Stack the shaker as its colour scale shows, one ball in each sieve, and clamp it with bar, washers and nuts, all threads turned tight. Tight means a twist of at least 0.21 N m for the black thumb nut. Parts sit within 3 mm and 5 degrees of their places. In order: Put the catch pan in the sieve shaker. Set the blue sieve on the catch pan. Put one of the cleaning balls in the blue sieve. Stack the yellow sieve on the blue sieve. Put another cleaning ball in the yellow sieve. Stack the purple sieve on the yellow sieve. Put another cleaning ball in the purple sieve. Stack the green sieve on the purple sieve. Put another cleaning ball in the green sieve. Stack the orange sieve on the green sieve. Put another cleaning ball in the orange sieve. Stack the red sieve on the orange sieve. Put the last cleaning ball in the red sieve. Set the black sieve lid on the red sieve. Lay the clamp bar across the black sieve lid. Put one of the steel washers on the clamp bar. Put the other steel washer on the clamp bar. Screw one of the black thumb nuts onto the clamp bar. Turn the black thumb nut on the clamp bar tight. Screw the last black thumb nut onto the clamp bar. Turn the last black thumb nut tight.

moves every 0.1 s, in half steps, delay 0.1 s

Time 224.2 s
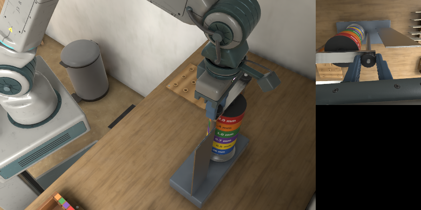C553 R521632346500600501424501435028e447562391

R502502499497614500500
R502502499498614501500e520516533
R500502500498616501500
R500502500498616501500
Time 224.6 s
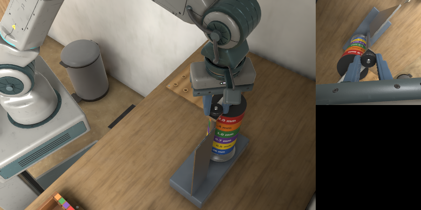C553 R521632346500600500401500512028e451564397

R500502500498616501500
R500502500498616501500
R500502500498614501500
R500502500498614501500
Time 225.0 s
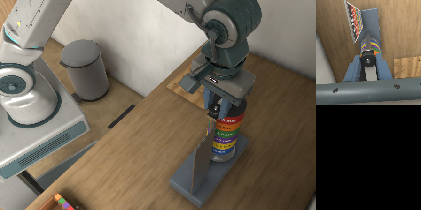C553 R521632346501600500443500582028e454568402

R500502500498616501500e526532528
R500502500500616500500
R500504500500616500500
R500504500500608500500
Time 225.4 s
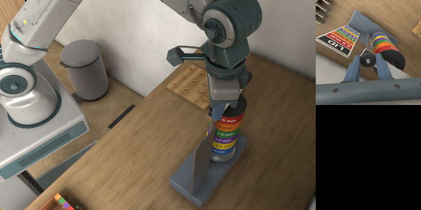C553 R521632345500600500522500598028e459574407

R500504500498568501500
R500502500500526500500
hold
hold
